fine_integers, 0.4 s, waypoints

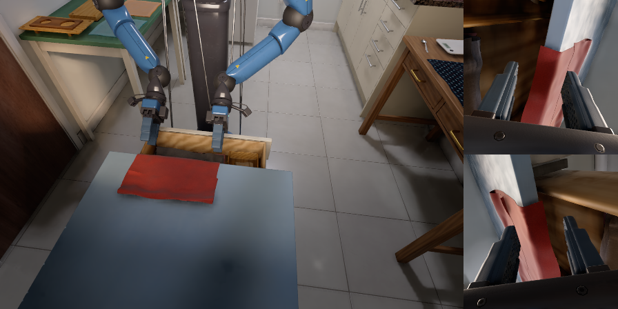R 358 -120 129, 87 1 -50, -50 0 -87, 50. L 358 107 128, 87 1 -50, 50 1 87, 50. Base. Camera 892 199 727, -65 -5 -76, -11 99 3
35832,-11972,12913,-15841,15773,-9116,4979,35798,10656,12826,15746,15934,9200,4977,0,0,0

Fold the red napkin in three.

40228,-11904,11042,-15845,15779,-9111,4979,40260,10666,11245,15801,15853,9154,4977,-1,4,4
